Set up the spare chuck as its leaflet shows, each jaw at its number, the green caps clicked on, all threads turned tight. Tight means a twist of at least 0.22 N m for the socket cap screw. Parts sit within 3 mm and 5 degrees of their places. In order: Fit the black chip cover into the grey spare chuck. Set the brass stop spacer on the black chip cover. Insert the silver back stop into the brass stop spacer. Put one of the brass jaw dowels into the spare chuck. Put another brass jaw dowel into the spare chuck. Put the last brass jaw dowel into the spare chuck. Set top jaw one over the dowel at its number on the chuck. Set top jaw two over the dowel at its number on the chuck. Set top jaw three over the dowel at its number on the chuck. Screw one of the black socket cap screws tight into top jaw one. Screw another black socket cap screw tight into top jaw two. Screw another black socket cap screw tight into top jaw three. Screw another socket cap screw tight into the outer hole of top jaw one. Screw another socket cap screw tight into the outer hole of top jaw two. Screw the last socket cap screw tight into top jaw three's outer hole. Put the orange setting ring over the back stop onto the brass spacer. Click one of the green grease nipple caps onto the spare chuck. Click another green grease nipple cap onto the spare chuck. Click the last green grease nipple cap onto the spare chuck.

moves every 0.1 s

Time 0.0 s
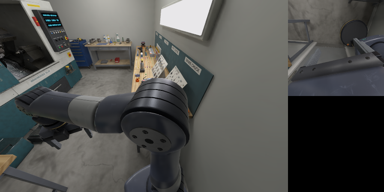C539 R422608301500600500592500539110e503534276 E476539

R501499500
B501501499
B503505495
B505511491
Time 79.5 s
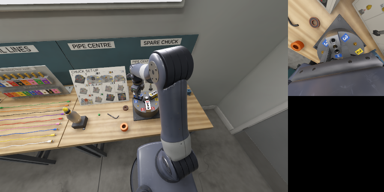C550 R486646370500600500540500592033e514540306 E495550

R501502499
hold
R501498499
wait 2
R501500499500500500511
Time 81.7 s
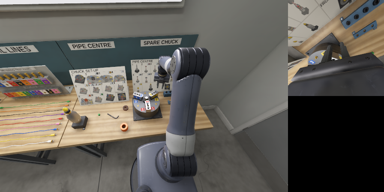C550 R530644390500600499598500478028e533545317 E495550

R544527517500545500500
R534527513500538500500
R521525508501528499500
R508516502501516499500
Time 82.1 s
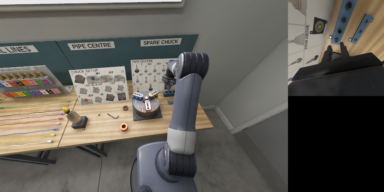C550 R548657397500600500564500423028e539553326 E495550

R503506500
R501500499
hold
R499499499500500500500
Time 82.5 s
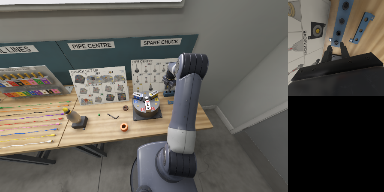C550 R548659397500600500560500420028e540554327 E495550

hold
hold
R500509498
R500518498
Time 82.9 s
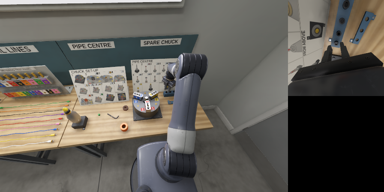C550 R548662397500600500559500420028e540554327 E495550

R500516498
R500508499
R500504499
R500503499500500500472
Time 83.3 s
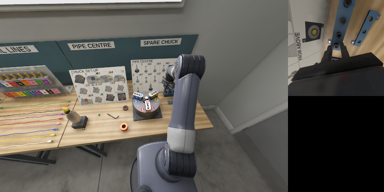C550 R548665397500600500560500420028e540556329 E495550

hold
hold
hold
R500499499
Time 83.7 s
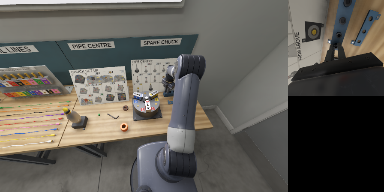C550 R548666397500600500560500420014e540557329 E495550

R500491499
R500480499500499500500
R500473498501495500500
R499471497500489500500
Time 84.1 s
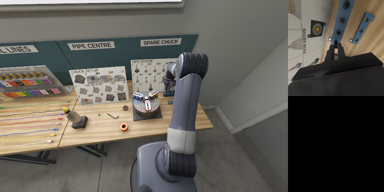C550 R548657397500600500564500423014e540553326 E495550

R495471491500474500500
R492472486500458500500
R489474482500451500500
R487475481500448501500
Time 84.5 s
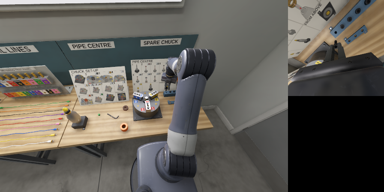C550 R544646391500600500597500474014e537546318 E495550

R486477480499449501500
R485478479500448500500
R484480479500449500500
R483480478500448500500
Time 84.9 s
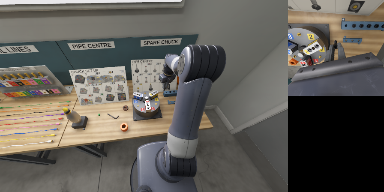C550 R537637382500600500587500549014e534539308 E495550

R483483478500449500500
R482484477500448500500
R481486477499449500500
R479487477499448501500
